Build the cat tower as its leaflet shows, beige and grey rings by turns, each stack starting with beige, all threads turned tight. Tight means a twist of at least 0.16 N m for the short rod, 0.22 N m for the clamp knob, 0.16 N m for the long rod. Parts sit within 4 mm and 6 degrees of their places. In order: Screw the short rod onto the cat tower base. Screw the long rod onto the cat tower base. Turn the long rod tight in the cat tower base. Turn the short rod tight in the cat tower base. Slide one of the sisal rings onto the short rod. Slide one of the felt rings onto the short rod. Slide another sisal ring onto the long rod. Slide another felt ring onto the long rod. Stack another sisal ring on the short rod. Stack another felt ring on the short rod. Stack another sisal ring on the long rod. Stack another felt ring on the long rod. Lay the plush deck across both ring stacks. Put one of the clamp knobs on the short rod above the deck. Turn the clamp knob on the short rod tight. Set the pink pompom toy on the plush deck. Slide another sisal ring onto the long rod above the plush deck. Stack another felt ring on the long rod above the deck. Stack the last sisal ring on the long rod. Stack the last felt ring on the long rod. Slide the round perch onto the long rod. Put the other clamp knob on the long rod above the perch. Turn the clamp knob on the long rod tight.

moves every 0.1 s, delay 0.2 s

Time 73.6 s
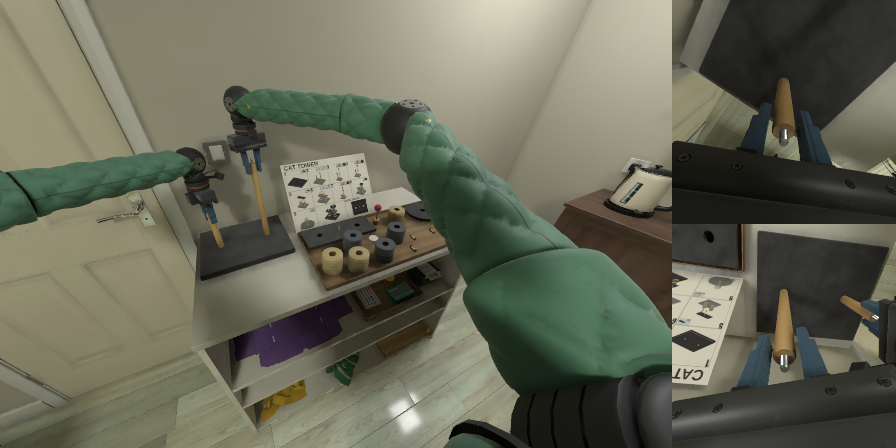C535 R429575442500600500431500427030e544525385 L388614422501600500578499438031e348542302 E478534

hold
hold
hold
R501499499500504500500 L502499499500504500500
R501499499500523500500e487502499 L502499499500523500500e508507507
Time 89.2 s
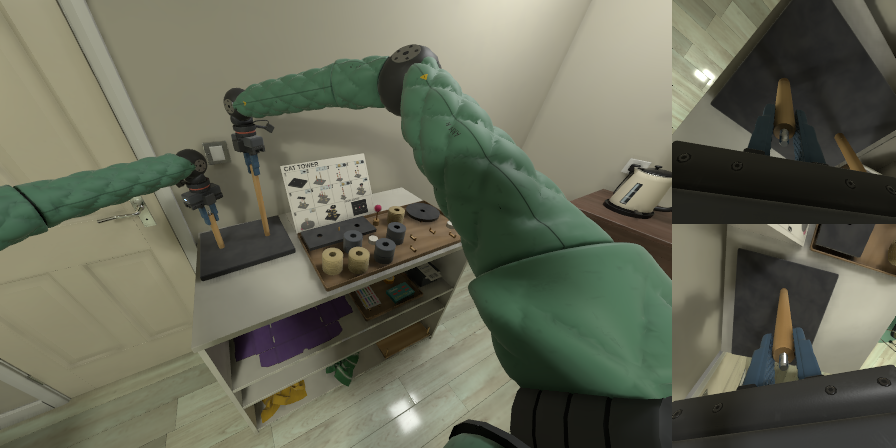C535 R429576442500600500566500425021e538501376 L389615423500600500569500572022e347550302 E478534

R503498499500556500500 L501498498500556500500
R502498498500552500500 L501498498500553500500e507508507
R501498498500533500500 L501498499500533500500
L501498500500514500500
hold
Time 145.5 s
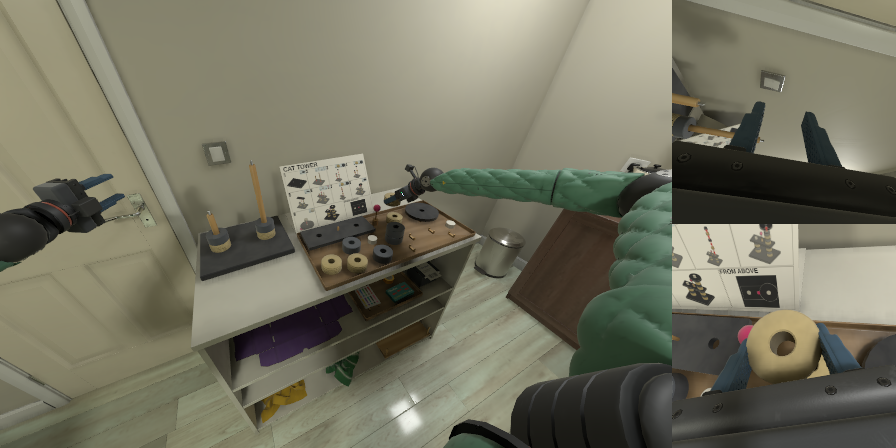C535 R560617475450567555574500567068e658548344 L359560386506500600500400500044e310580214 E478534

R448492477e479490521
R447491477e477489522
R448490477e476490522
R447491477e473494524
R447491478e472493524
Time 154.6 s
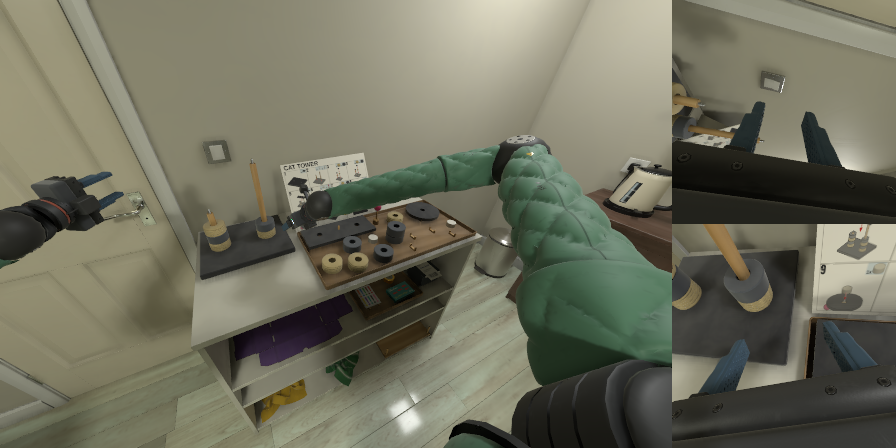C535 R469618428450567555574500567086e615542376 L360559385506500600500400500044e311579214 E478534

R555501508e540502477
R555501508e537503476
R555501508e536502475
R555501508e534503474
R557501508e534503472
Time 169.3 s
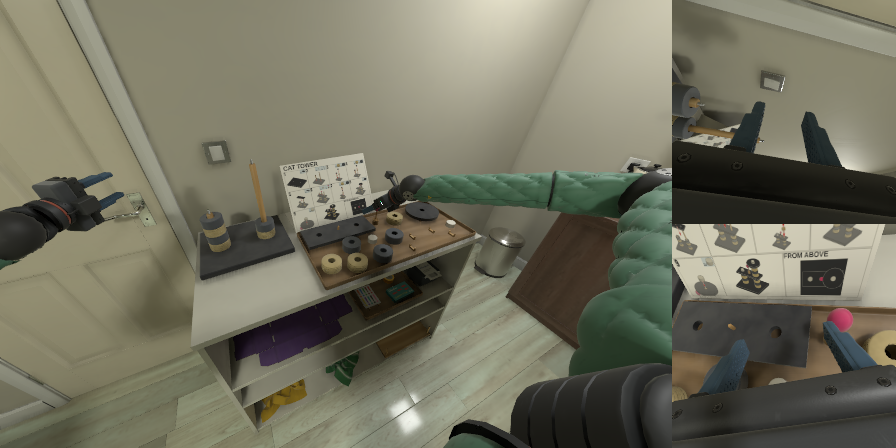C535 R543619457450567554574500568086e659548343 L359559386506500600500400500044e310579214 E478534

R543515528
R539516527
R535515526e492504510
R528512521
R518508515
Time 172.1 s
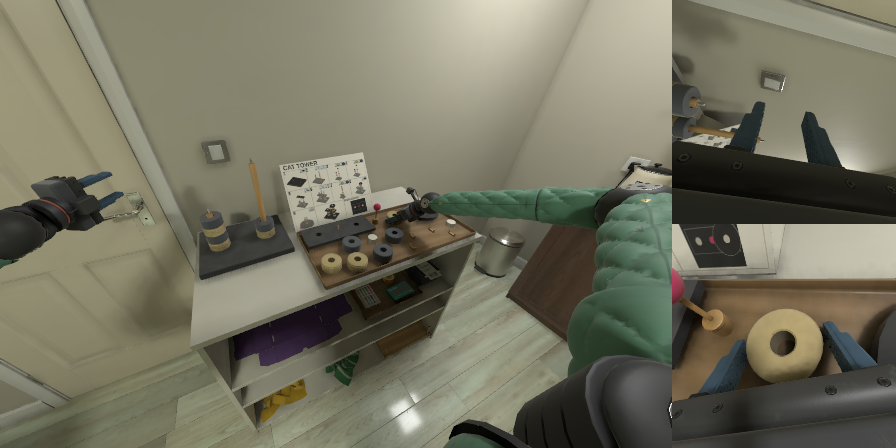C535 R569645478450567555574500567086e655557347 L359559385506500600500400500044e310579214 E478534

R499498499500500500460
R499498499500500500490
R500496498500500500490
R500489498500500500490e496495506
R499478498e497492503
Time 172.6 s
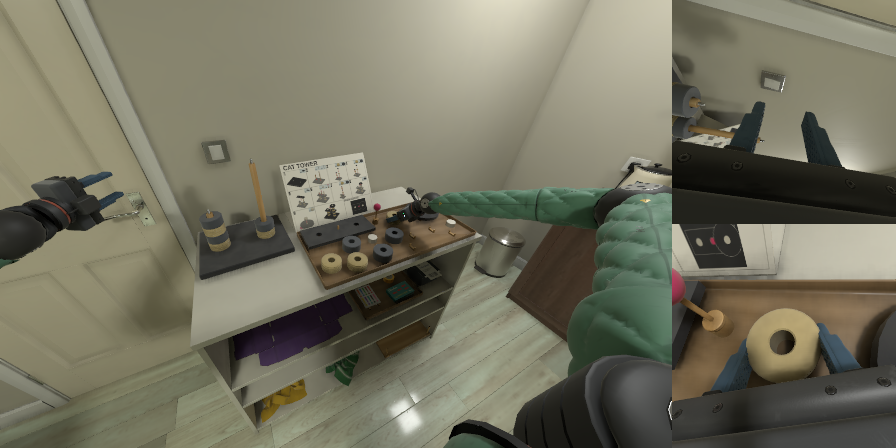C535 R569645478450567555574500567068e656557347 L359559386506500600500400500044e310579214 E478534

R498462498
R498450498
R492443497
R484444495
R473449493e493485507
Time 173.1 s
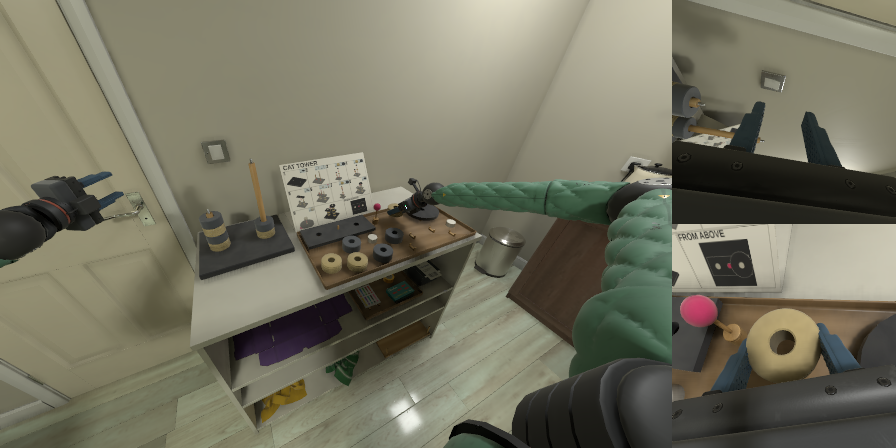C535 R569631478450567555574500567068e658553344 L359559385506500600500400500044e310579214 E478534

R464455491e488481512
R456463489e485483515
R453469488
R450472487
R450471487
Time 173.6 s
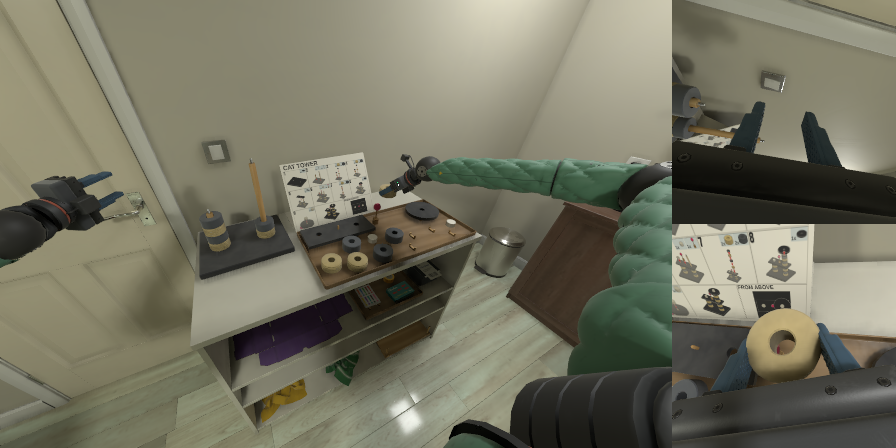C535 R551605474450567555574500567068e655543346 L359559386506500600500400500044e310579214 E478534

R449471487e474483523
R450472487e473480522
R449471486e470479523
R450472487
R450472487
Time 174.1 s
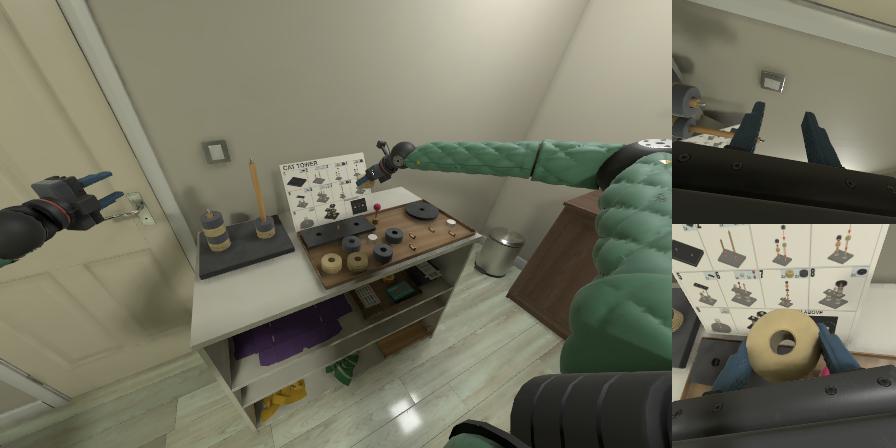C535 R525591468450567555574500567068e645534355 L359559385506500600500400500044e311579214 E478534

R451472487
R452472487e466482521
R451472487e462478521
R450472487e460480521
R449473487e458480520
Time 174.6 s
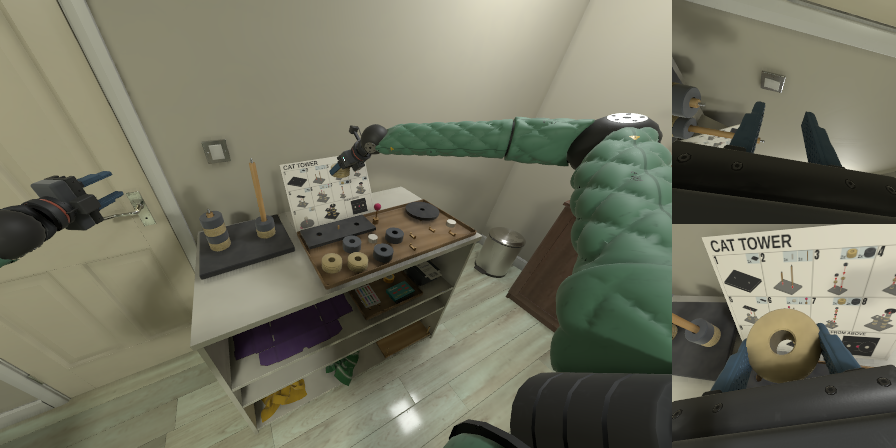C535 R501579462450567555574500567068e634527362 L359559385506500600500400500044e311579214 E478534

R450473487
R451474487
R450476487e454483517
R450477487e451482516
R449477486e450484515
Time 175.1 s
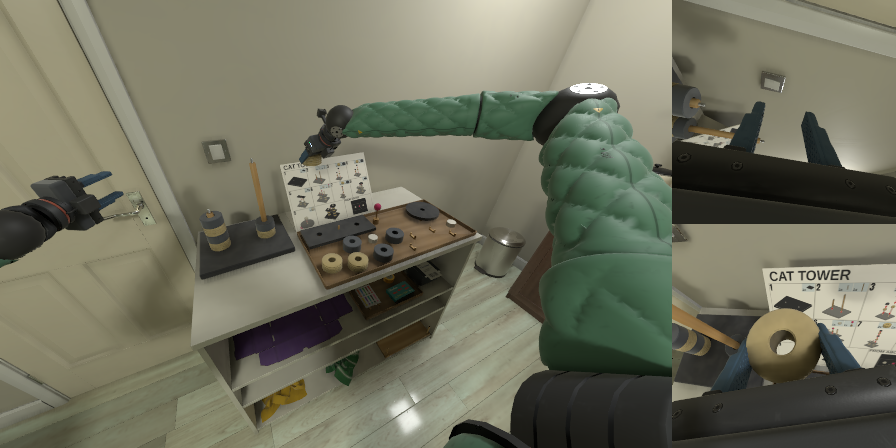C535 R475565456450567555574500567068e616516370 L359559385506500600500400500044e311579214 E478534

R450480487e450488514
R448485487e448490513
R449489487e447492512
R451494487e448495511
R458498489e453499509
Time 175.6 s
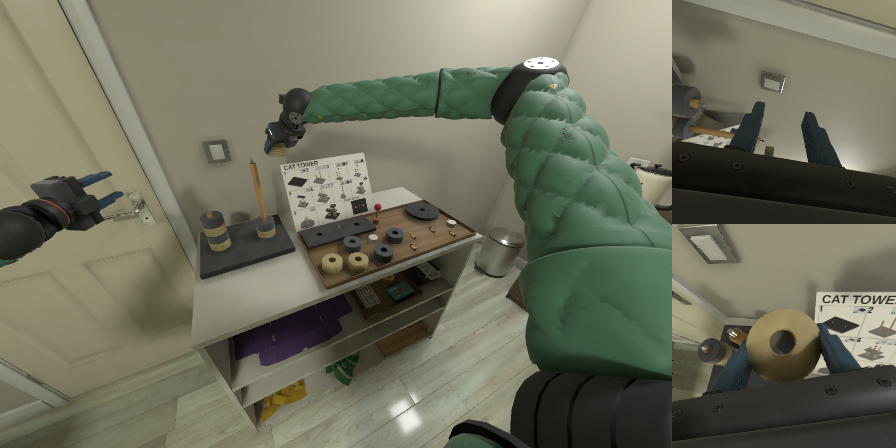C535 R444555449450567555574500567068e588505377 L360559385506500600500400500044e311579214 E478534

R473504492
R491508496
R500507499
hold
hold
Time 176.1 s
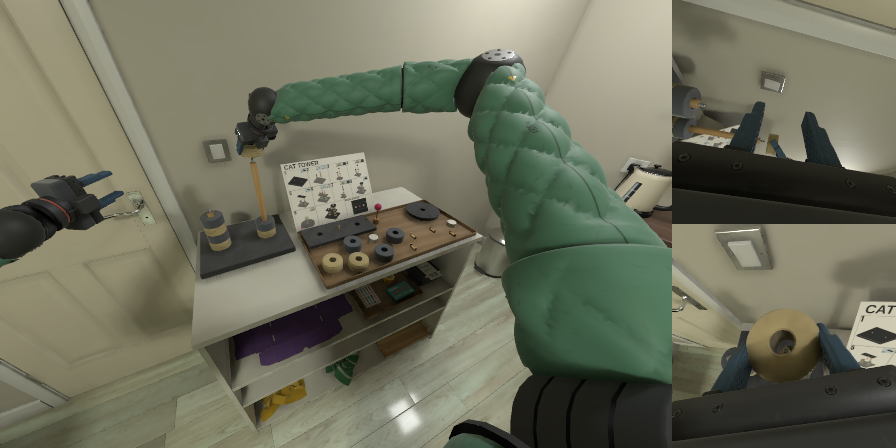C535 R428557445450567555574500567068e578505379 L360559385506500600500400500044e312579214 E478534

R501498498
hold
hold
hold
hold
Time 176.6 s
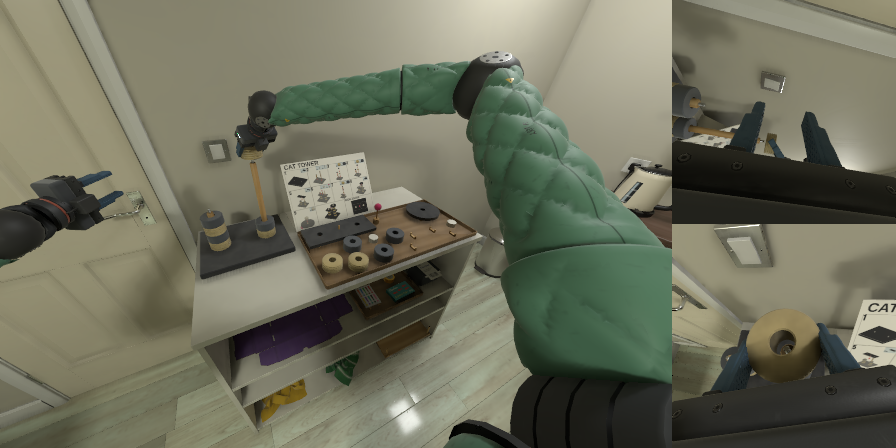C535 R428557445450567555574500567068e577505379 L360559385506500600500400500044e312579214 E478534

R503499500
R504499500
R504499500
hold
hold
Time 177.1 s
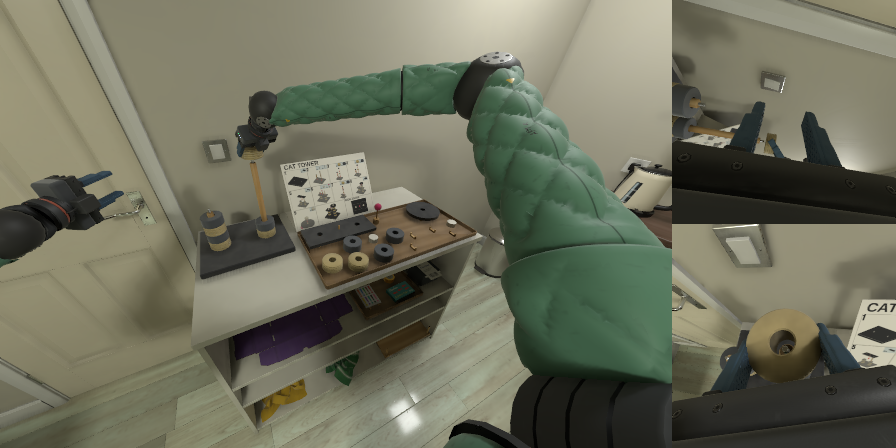C535 R428557446450567555574500567068e578505379 L360559385506500600500400500044e312579214 E478534

hold
R499502499e489502505
R497506499
R498510499
R500513499
R501516500
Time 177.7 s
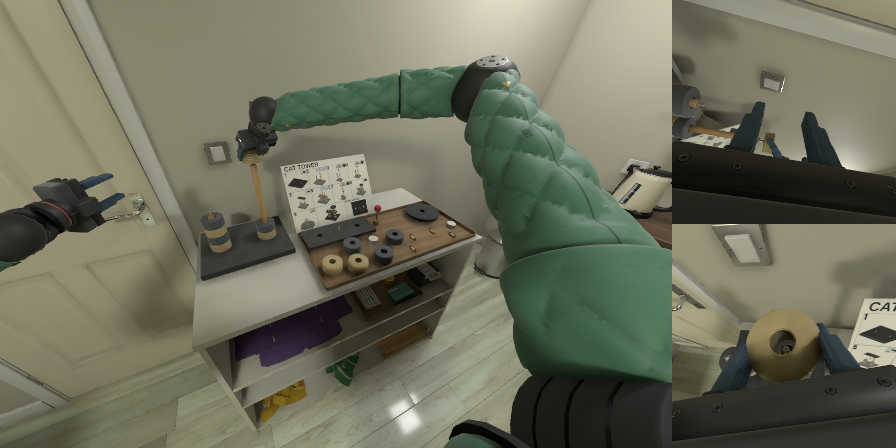C535 R428562446450567555574500567068e577507380 L360561385506500600500400500044e312580214 E478534

R502523499
R502535499e490519508
R502545499e488523509
R501550499e488528510
R502552499e488532511
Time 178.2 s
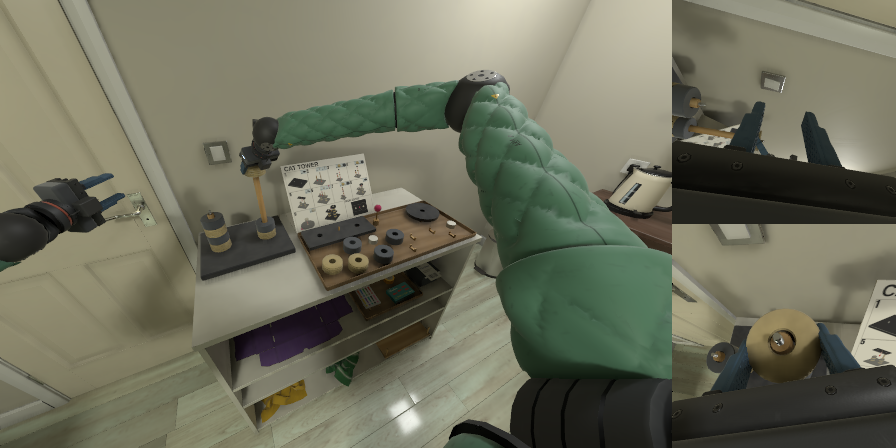C535 R427578446450567555574500567068e575514382 L360560385506500600500400500044e312580214 E478534

R502552499e489532510
R502551499e486534510
R502551498e487535509
R502548499e487534508
R502543499e486532507
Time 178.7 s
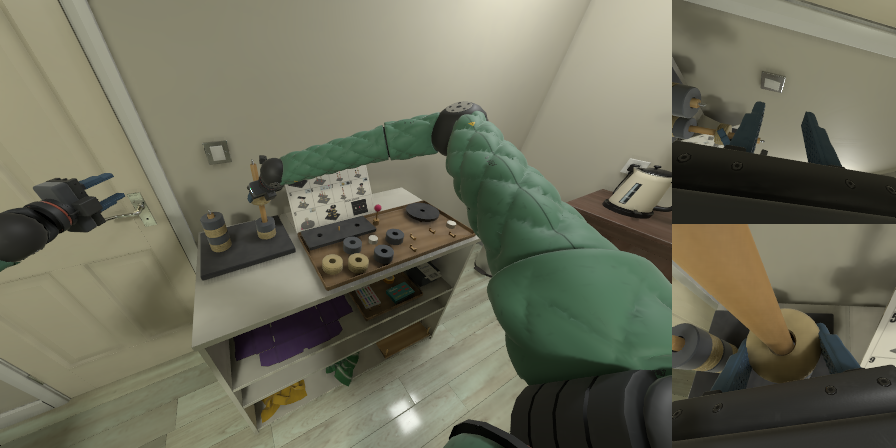C535 R427603446450567555574500567068e573526386 L360560385506500600500400500044e312580214 E478534

R501534499e488526505
R501522499
R502513499
R502504499
hold
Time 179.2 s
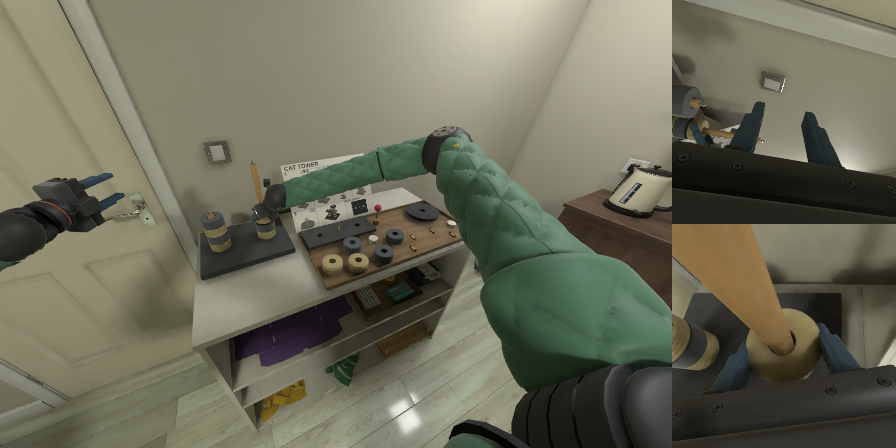C535 R427622446450567555574500568068e571540388 L360560385506500600500400500044e312580213 E478534

hold
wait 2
R501499499
R500499499
hold
hold
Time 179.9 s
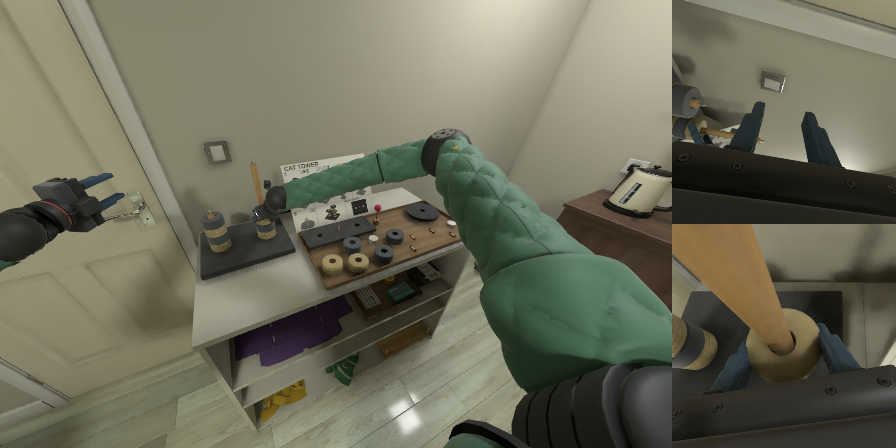C535 R427623446450567555574500567068e571540389 L360560385506500600500400500044e312580214 E478534

hold
R502498499500500500518
hold
hold
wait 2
R501499500
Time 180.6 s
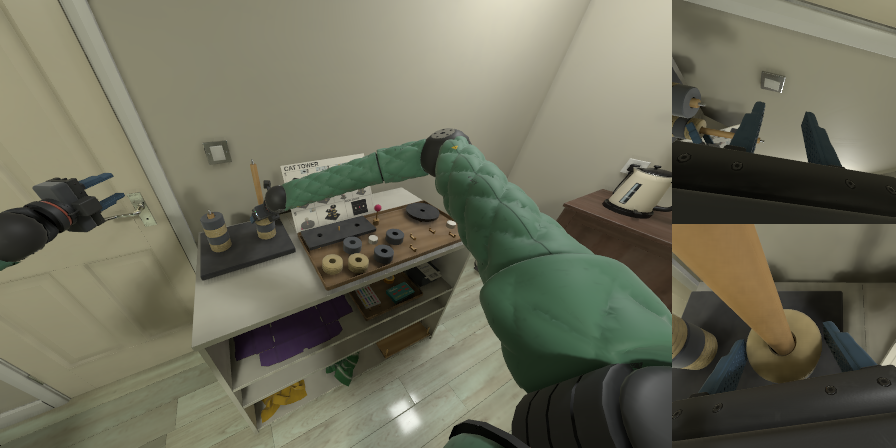C535 R427623446450567555574500567086e571540389 L360560385506500600500400500044e312580214 E478534

R504497496
R509493490
R521488484e514496498
R534484478e528491495
R546487480e537495493
R554496490e542501491
R559503498e545505489
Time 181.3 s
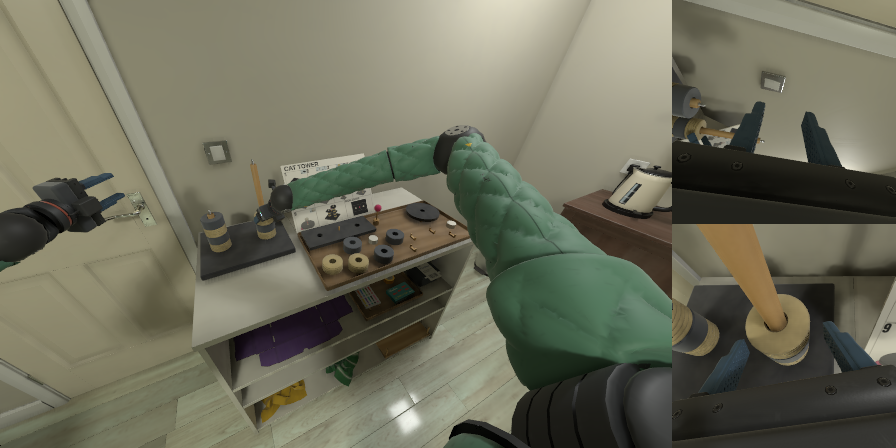C535 R438618438450567555574500567086e585537386 L360560385506500600500400500044e312580213 E478534

R557505502e544505487
R558506503e544504485
R558506502e543504483
R558505502e543503481
R559506501e543505479
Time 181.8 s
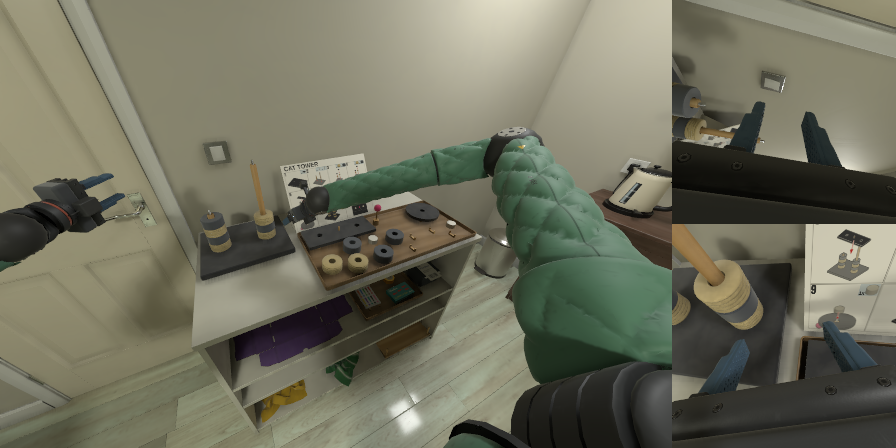C535 R467621438450567555574500567086e612538377 L360560385506500600500400500044e311580213 E478534

R557504502e538504479
R559506502e541512476
R559506503e543518473
R559506503e538514473
R559505502e535507472
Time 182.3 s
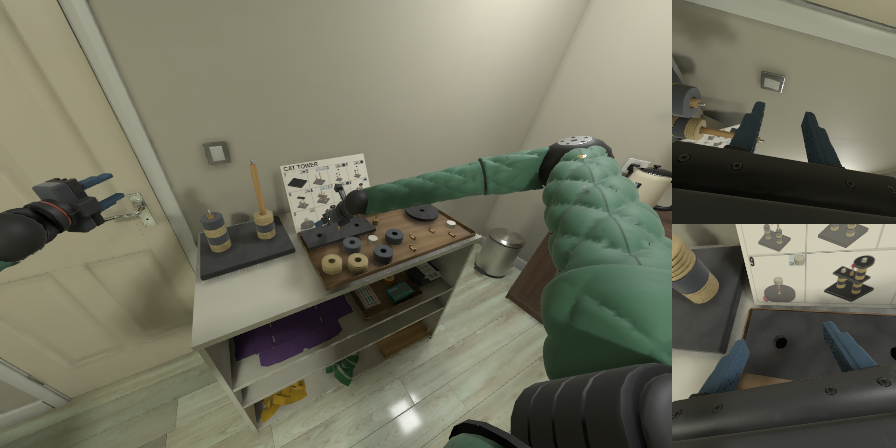C535 R498624439450567555574500567086e638543363 L359560385506500600500400500044e311580214 E478534

R557505502e533510471
R557505502e532514470
R557506502
R557505502
R557505502e525513470
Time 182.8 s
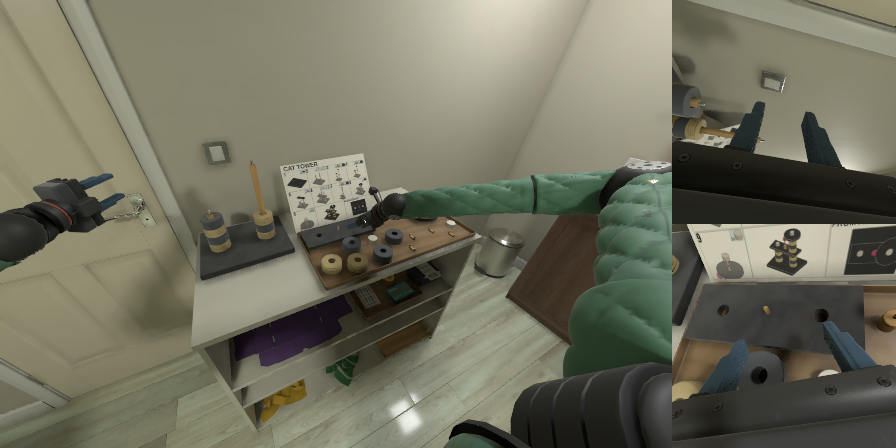C535 R528628441450567555574500567086e658549344 L359560386506500600500400500044e311580214 E478534

R556505502
R551504501
R540503501
R528502500
R514500500
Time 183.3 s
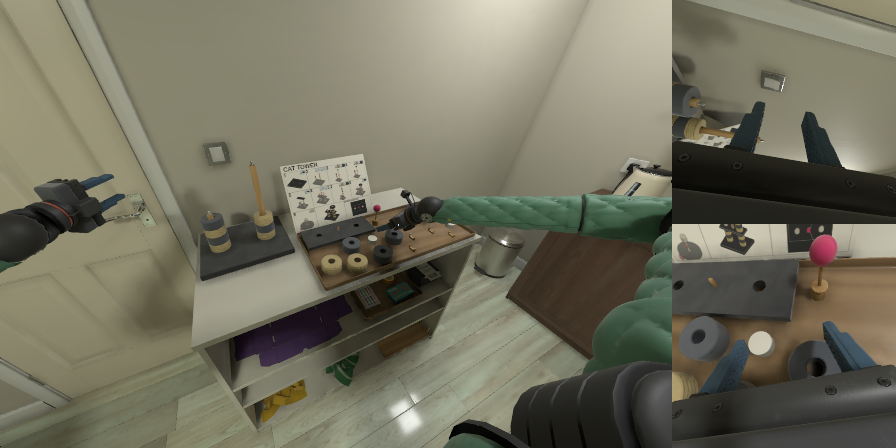C535 R557631443450567555574500567086e671555326 L359560386506500600500400500044e310580214 E478534

R506499499
hold
hold
hold
hold
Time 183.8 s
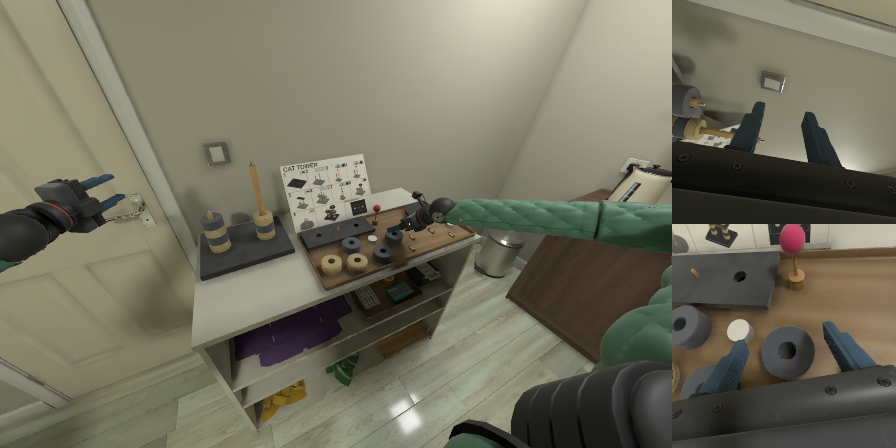C535 R563632443450567555574500567086e673556324 L359560386506500600500400500044e311580214 E478534

R499498499
R497497498
hold
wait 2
R499506499
R498515500
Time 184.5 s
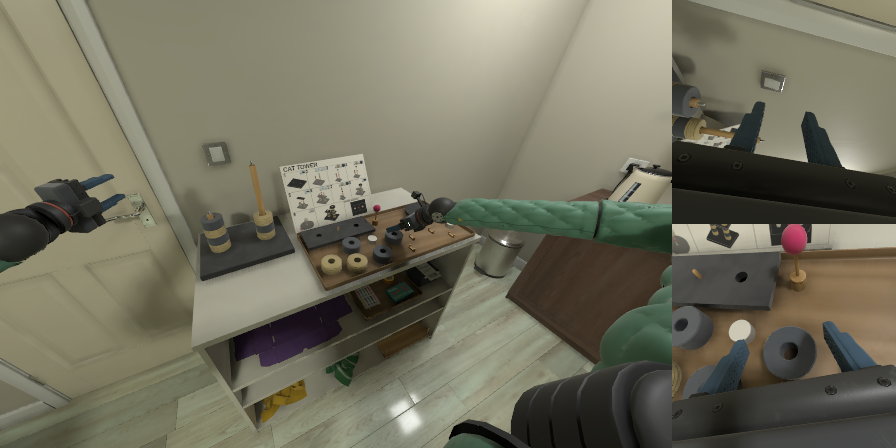C535 R562632443450567555574500567086e672556324 L359560386506500600500400500044e310580214 E478534

R497524500
R497528501
R498524500
R499516499
R499507499
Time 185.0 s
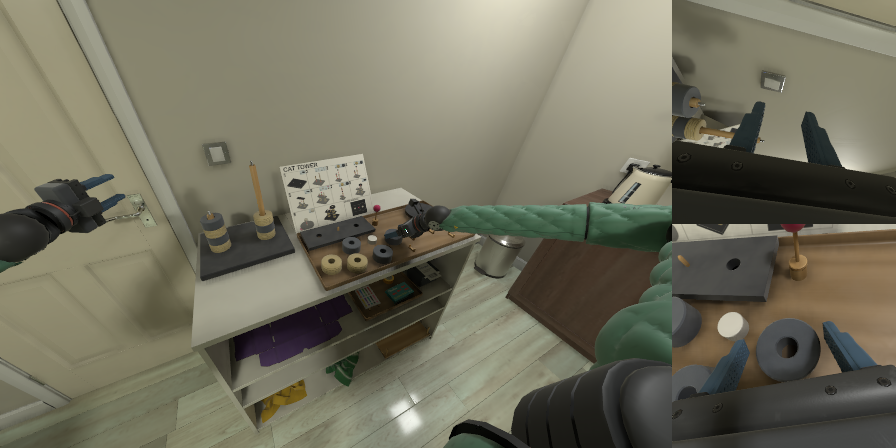C535 R561641444450567555574500567086e670556328 L359560386506500600500400500044e310580214 E478534

hold
hold
R499497498500500500460
R499498499500500500460
R500498499500500500460
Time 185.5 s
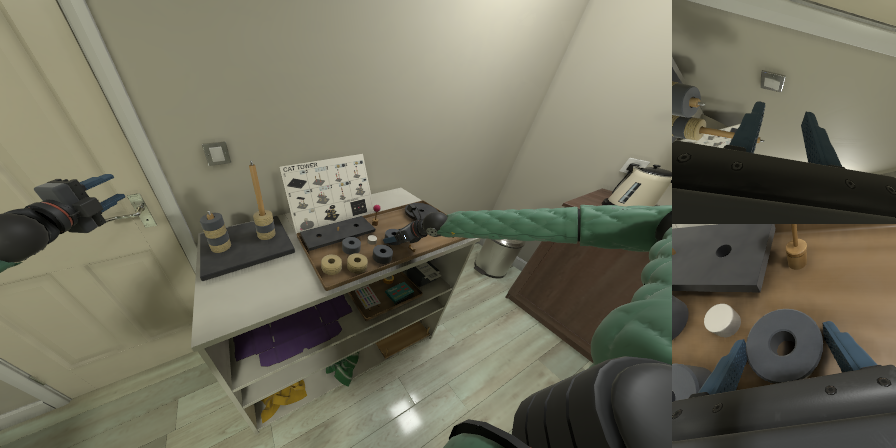C535 R561646444450567555574500567086e669557330 L359560386506500600500400500044e310580214 E478534

R500498499500500500460
R500498498500500500460
R499498499500500500490
R499497499500500500490
R499490499501500500490
R499480498
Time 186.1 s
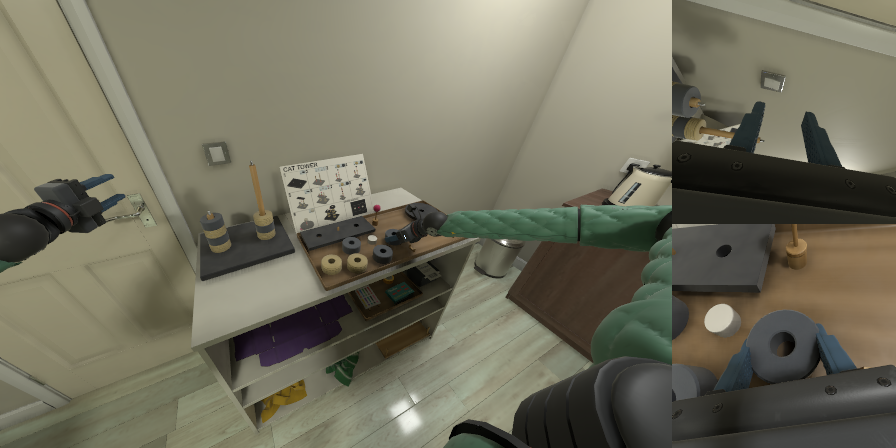C535 R561646444450567555574500568063e669557330 L359560386506500600500400500044e310580214 E478534

R492467498
R482457499
R469459499
R459464500
R453466500
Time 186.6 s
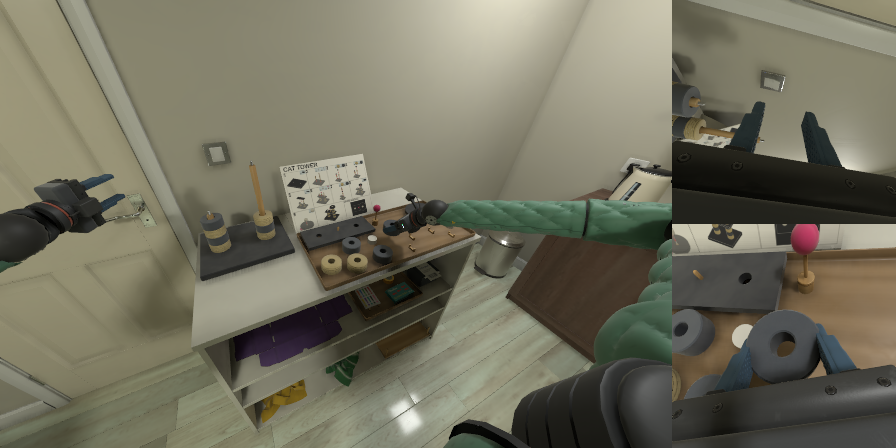C535 R554630444450567555574500567063e669555330 L359560386506500600500400500044e310580214 E478534

R454467499e477489530
R454466499500500500500e475485531
R455466499
R455466499
R454465499
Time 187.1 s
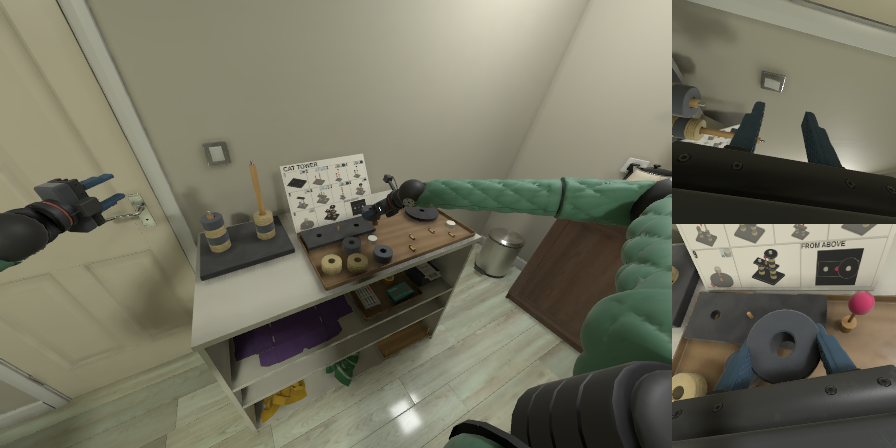C535 R530613444450567555574500567063e659549342 L359560386506500600500400500044e311580214 E478534

R455467499
R454466499e466483531
R454467500e463481531
R454467499e463481529
R455466499
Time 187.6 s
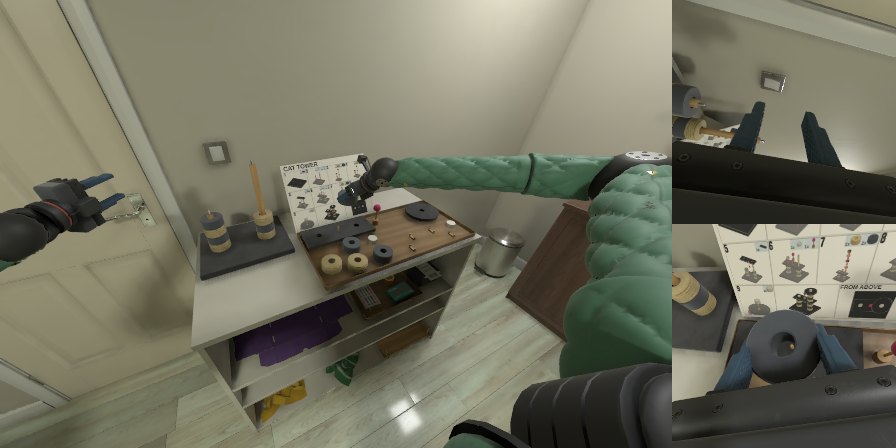C535 R506596444450567555574500567063e645541356 L359560386506500600500400500044e311580214 E478534

R455466499
R456467500
R455467499e457479524
R454467500
R454469499
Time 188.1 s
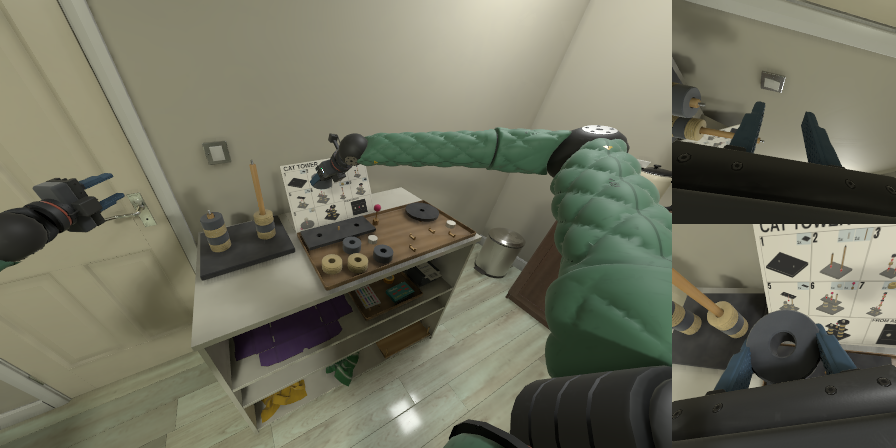C535 R484581445450567555574500567063e631534366 L359560385506500600500400500044e311580214 E478534

R453469499
R454470500e452482518
R454472500e451481516
R452473499
R451477499
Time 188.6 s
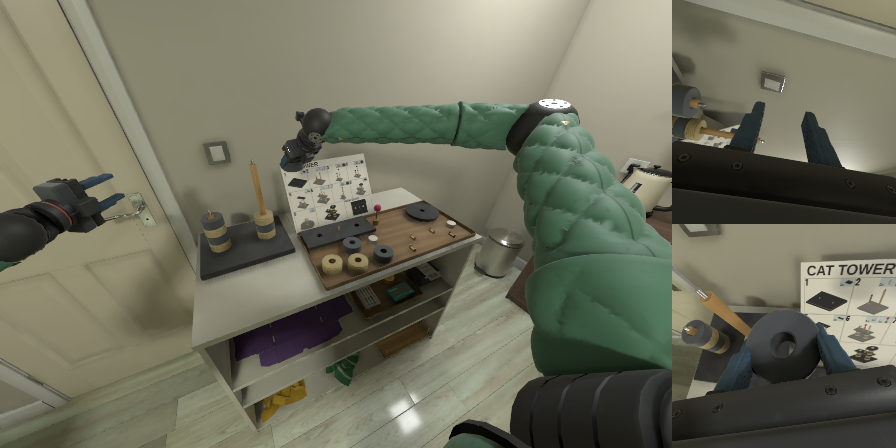C535 R459565445450567555574500567063e610524375 L360560385506500600500400500044e311580214 E478534

R450482500e445490513
R451487500
R458491500
R475500499
R492506499
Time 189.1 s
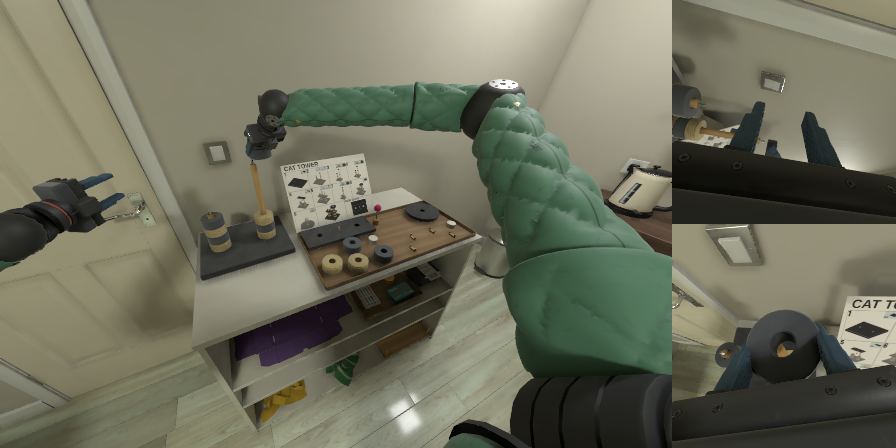C535 R431556446450567555574500567063e582515382 L360560385506500600500400500044e312580214 E478534

R502506499
R503502499
hold
R500499499
hold
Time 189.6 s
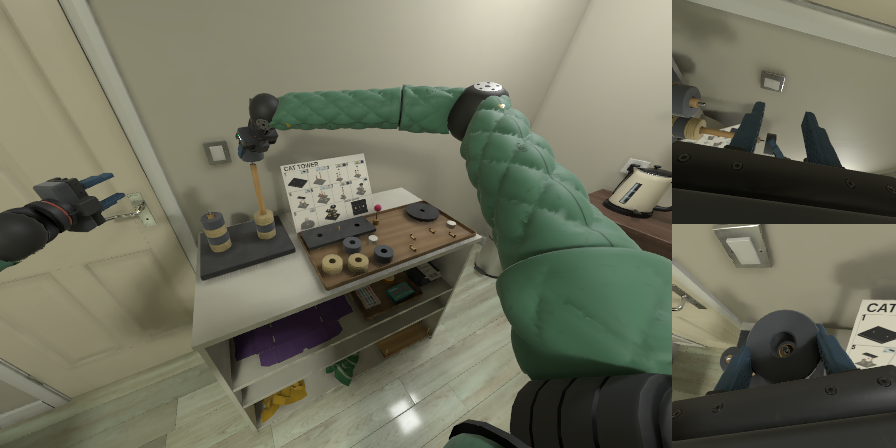C535 R428559445450567555574500567063e579517383 L360560385506500600500400500044e311580214 E478534

hold
hold
hold
R503498499
R504498499
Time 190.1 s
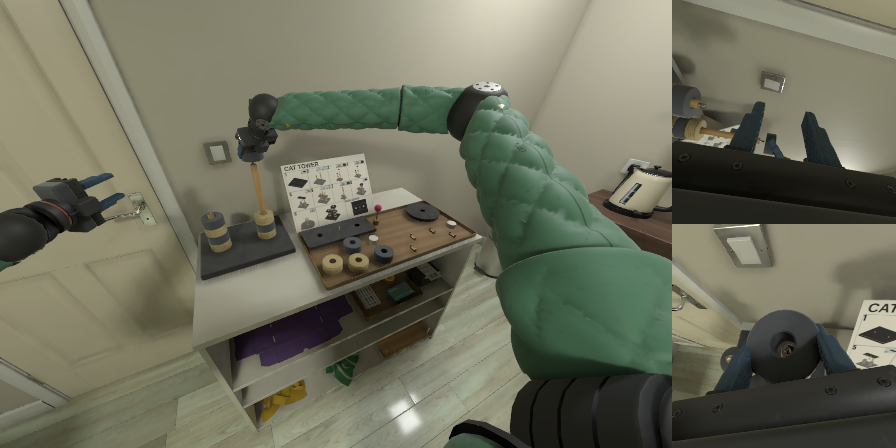C535 R428559445450567555574500567063e579517383 L360560385506500600500400500044e312580214 E478534

R504499500
R503499500
hold
R502498499
hold
R500500499
R497505500501500501500
R496509500
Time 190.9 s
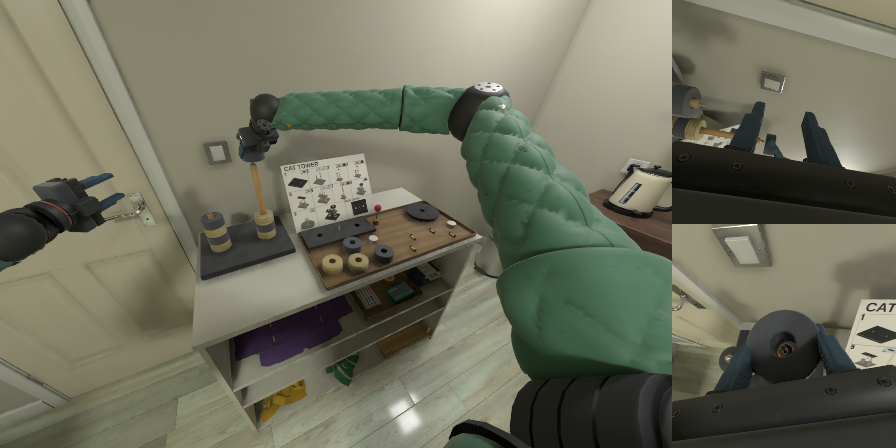C535 R429559446450567555574500567063e580517383 L360560385506500600500400500044e312580214 E478534

R498511500e490508504
R501515499e491509504
R502521499e492514505
R502532499e492519506
R502543499e491523507
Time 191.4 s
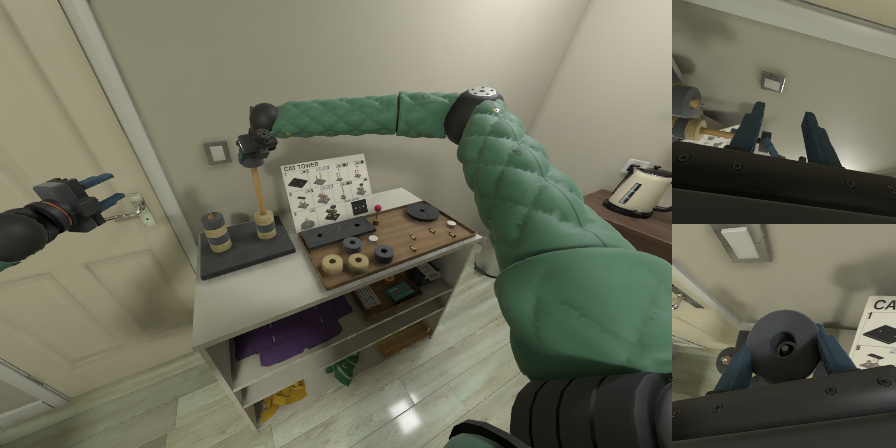C535 R427565446449566556574500567063e578519384 L360560385506500600500400500044e312580214 E478534

R501551499e491529508
R501551499e490532508
R502552499e491532507
R502554499e489534507
R502546499e488531506
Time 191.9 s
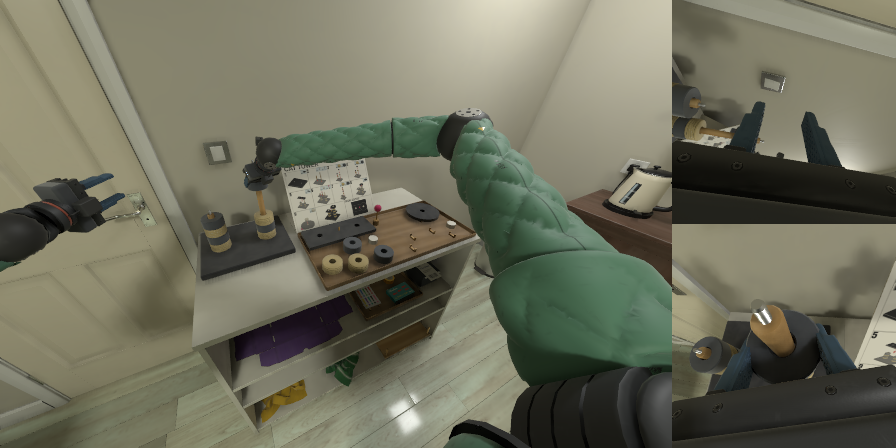C535 R427588446449566556574500567063e577530386 L360560385506500600500400500044e312580214 E478534

R502540498e490526504
R502528499e491521503
R501518499e492515502
R501508499e491509502
Re491507502
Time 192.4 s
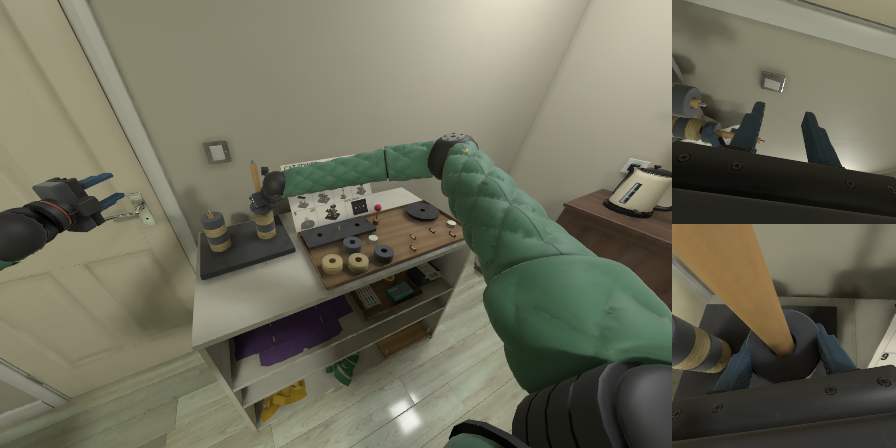C535 R427612446449566556574500568063e576543388 L360560385506500600500400500044e312580213 E478534

hold
hold
hold
hold
hold
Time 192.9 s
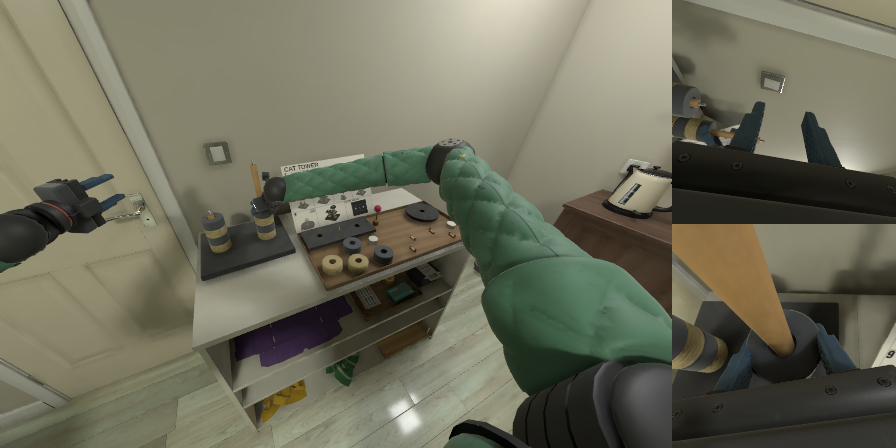C535 R427615446449566556574500567063e575546389 L360561385506500600500400500044e312580213 E478534

R501498499
hold
hold
R501499499500500500523
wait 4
R504495496
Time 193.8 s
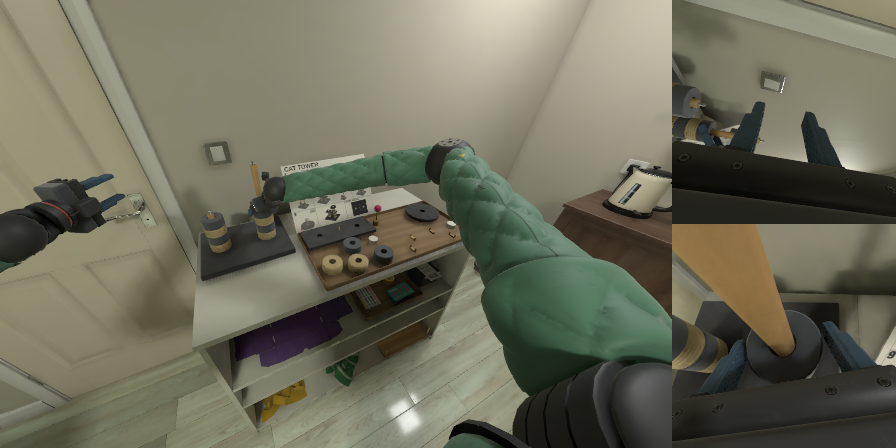C535 R427615446449566556574500567086e575546389 L360561385506500600500400500044e312580214 E478534

R509491491
R519484483e514493497
R529478476500500500460e523490495
R540480477500502500460e533492493
R549490486500503500460e538498491
